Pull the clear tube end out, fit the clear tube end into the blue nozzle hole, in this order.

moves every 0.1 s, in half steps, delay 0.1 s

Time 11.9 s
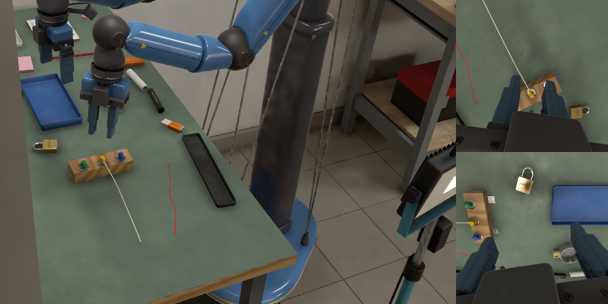C538 R422732612500600500438500578094e469699672 L456740564493598483401495512030e526705610

L503540533495462506500
L504540532495462506500
L504540532493464508500
L506542531493466508500
L505540529495466506500
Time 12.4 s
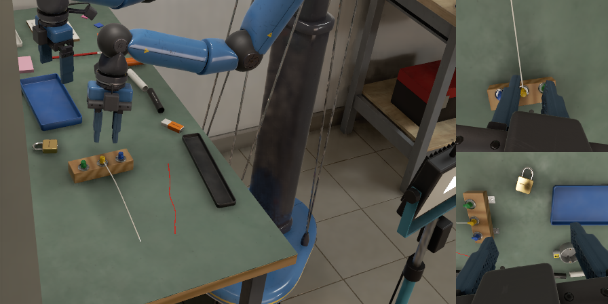C538 R422732612500600500438500578094e469699672 L457751573494596474403488477030e532711618

L504534525496470505500
L503528520495476504500
L501522514497482502500
L500512507498488501500
L501506504498494501500
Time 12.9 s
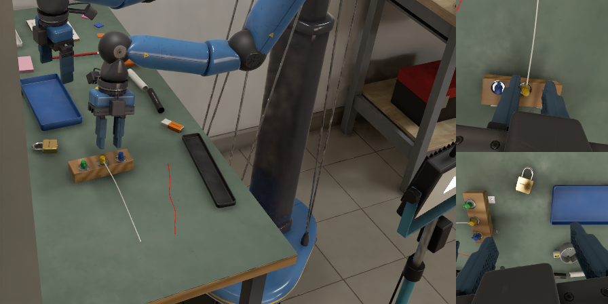C538 R422732612500600500438500578094e469699672 L458760579497595470412483456030e534713623

hold
hold
L500500500500500500488
L500504500
L500512500
L499524498
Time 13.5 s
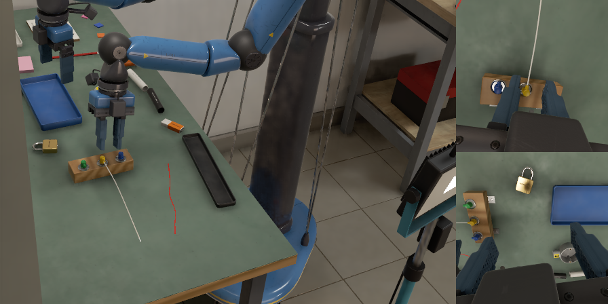C538 R422732612500600500438500578094e469699672 L458761579497595469413483454030e534713623

L496532498
L496536498
L498538497
L498534494501500502500
L498528494
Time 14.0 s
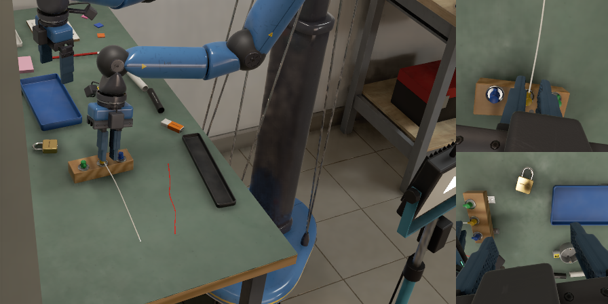C538 R422732612500600500438500578094e469699672 L457770578498595469413483454018e534712623

L499522496
L501516494
L502510496
L500506497
hold
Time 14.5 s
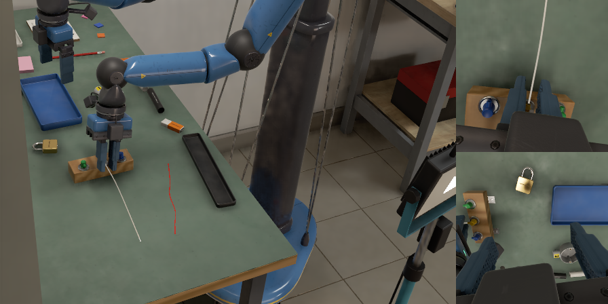C538 R422732612500600500438500578094e469699672 L456775577497595470413483454018e533712622

hold
L501500502500500500482
L501500502
hold
hold
hold
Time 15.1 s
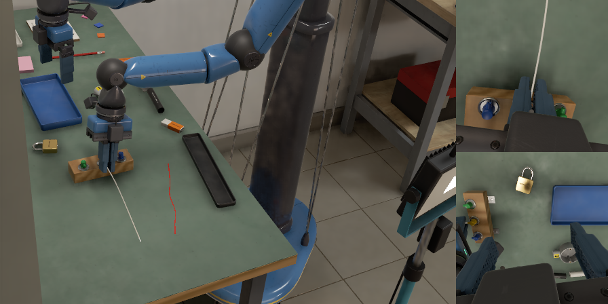C538 R422732612500600500438500578094e469699672 L457776577497595470413483454002e533712622

hold
hold
hold
L502498499
L504498495
L506498488
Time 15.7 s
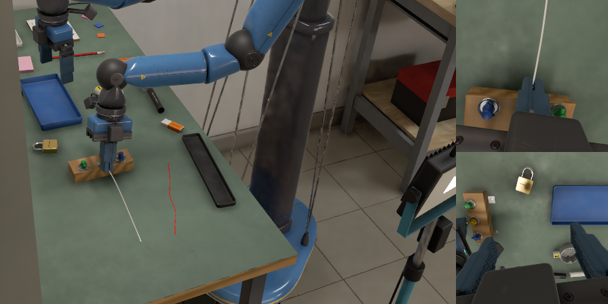C538 R422732612500600500438500578094e469699672 L457776576497595470413483454001e533712622

L509498486
L514498489
L522500493
L528500501
L533500510
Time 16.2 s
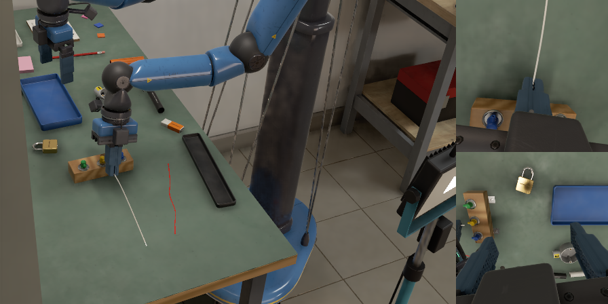C538 R422732612500600500438500578094e469699672 L461776574497595470413483454001e536713621

L532500516
L528500517
L520500517
L513500518
L507500512
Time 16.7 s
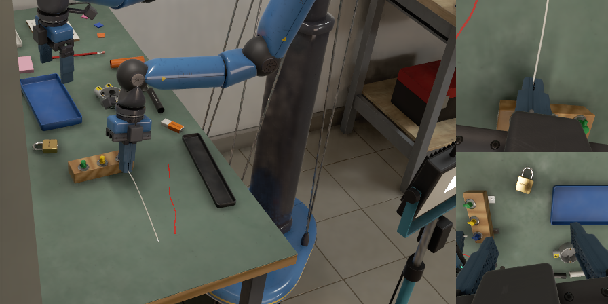C538 R422732612500600500438500578094e469699672 L468776578497595470413483454001e544717625

L500498507
hold
hold
hold
hold
L498500507
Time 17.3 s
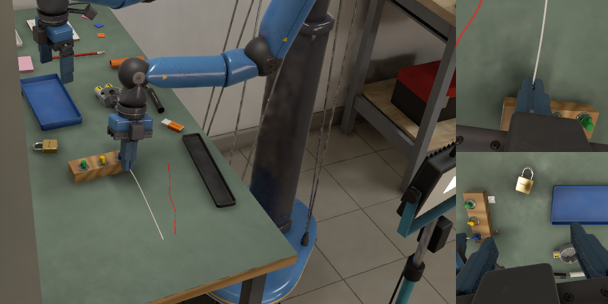C538 R422732612500600500438500578094e469699672 L468776579497595470413483454001e545717626

L496500511
L496500508
L498500507
L498500507
L496500508
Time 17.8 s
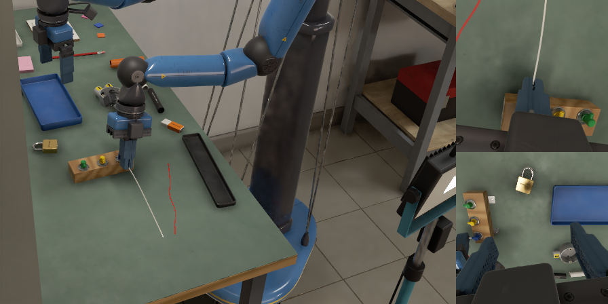C538 R422732612500600500438500578094e469699672 L467776581497595469413483454001e544717626

L496500508
L496500508
R500500500
hold
hold
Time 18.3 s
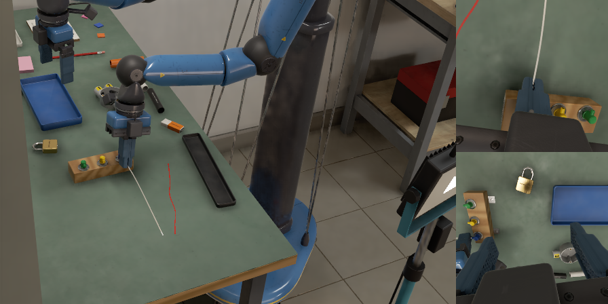C538 R423732612500600500438500578094e469699672 L467776582497595469413483454001e544717626

hold
L500500503
L500500500
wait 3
R500500500 L500500503
L499500506
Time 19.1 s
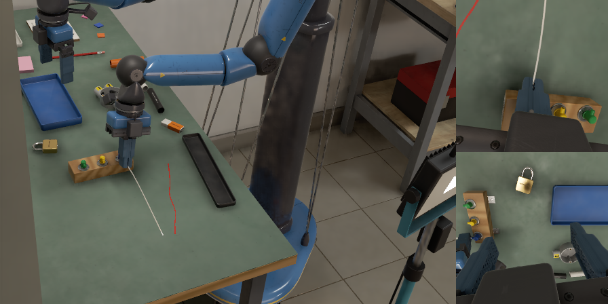C538 R422732612500600500438500578094e469699672 L467776582497595470413483454001e544717626

hold
L499500506500500500519
hold
hold
hold
hold
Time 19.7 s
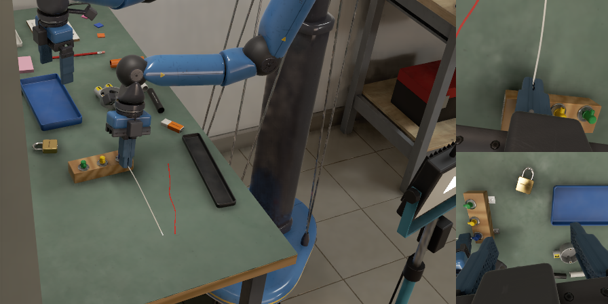C538 R422732612500600500438500578094e469699672 L467776582497595469413482454001e544717626

hold
L500498500500500500510
L500492500
L501482504500500500540
L502468509500500500540
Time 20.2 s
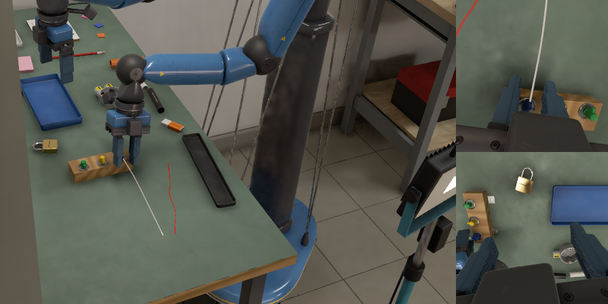C538 R422732612500600500438500578094e469699672 L467775583497595469413483454030e544717627

L502454513500500500540
L502440519500500500536
L504432522
L506428521
L504434519
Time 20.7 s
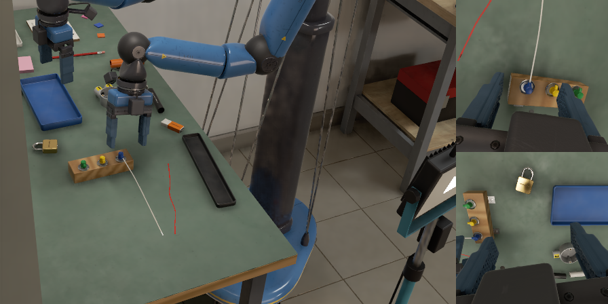C538 R422732612500600500438500578094e469699672 L467761587497595469413482454074e545718628

L502450513
L502468509
L501484504
hold
hold
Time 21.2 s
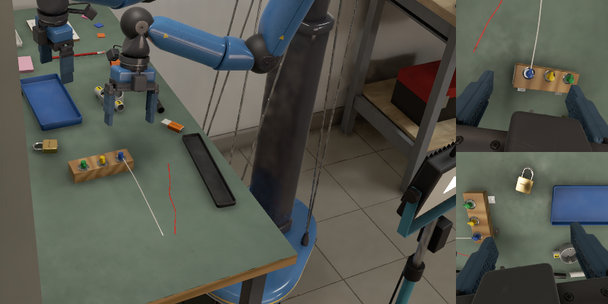C538 R422732612500600500438500578094e469699672 L468749590497595469413483454094e544717628

hold
hold
hold
hold
hold
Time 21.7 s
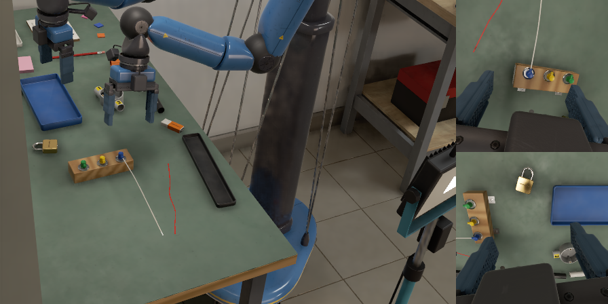C538 R422732612500600500438500578094e469699672 L468750590497595469413483454094e543717628

hold
hold
hold
hold
hold
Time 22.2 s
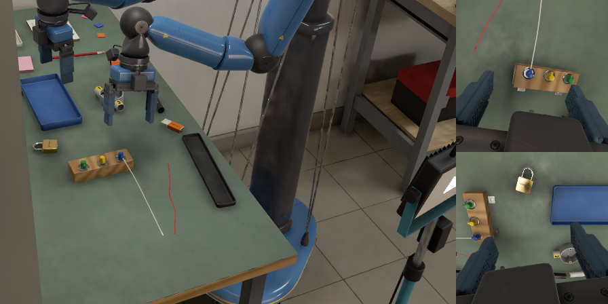C538 R422732612500600500438500578094e469699672 L468750590497595469413483454094e543717628

done
